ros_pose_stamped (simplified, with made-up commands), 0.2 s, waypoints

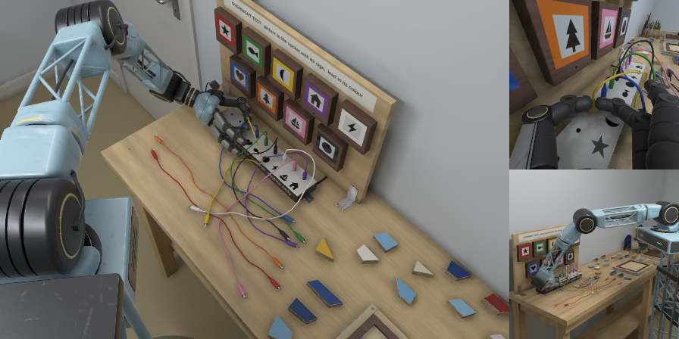R 691 -367 69, -38 -88 -30, -91 40 -2, 3, tips 0 -15 159, 30 95 176, 0 11 161, -30 95 176. Base. Camera -302 -284 1156, 60 -6 -80, -10 -99 0
pose: {position: {x: 0.6910, y: -0.3674, z: 0.0687}, orientation: {x: 0.435, y: -0.677, z: 0.330, w: 0.493}}
gripper: {position: 0.0028}
thumb: {thumb_x: 0.0000, thumb_y: -0.0149, thumb_z: 0.1592}
index: {index_x: 0.0303, index_y: 0.0948, index_z: 0.1763}
middle: {middle_x: 0.0000, middle_y: 0.0111, middle_z: 0.1610}
ring: {ring_x: -0.0303, ring_y: 0.0946, ring_z: 0.1762}
base: {forward: 0.0000, left: 0.0000, turn_left: 0.000}

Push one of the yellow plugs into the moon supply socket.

pose: {position: {x: 0.6903, y: -0.3667, z: 0.0665}, orientation: {x: 0.437, y: -0.677, z: 0.328, w: 0.493}}
gripper: {position: 0.0000}
thumb: {thumb_x: 0.0000, thumb_y: 0.0066, thumb_z: 0.1433}
index: {index_x: 0.0303, index_y: 0.0949, index_z: 0.1762}
middle: {middle_x: 0.0000, middle_y: -0.0204, middle_z: 0.1361}
ring: {ring_x: -0.0303, ring_y: 0.0943, ring_z: 0.1763}
